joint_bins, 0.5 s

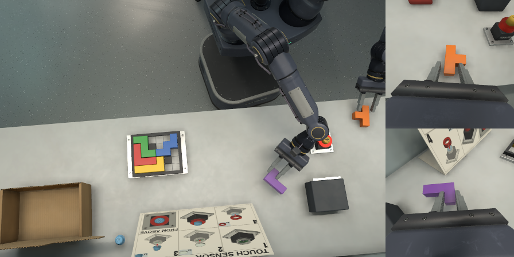R joints -18 59 -9 61 111 -66 103, 695 -230 82, 40 -67 -63, -86 -51 0, 26. L joints 41 35 40 114 56 -11 75, 565 216 32, 70 -27 -66, -37 -93 0, 43. Torso joints 406. Base. Camera 739 -552 1309, -23 7 -97, 30 95 0

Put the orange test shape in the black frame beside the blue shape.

128 128 128 128 128 128 128 1 127 126 127 128 130 129 128 2 128 128 128 128
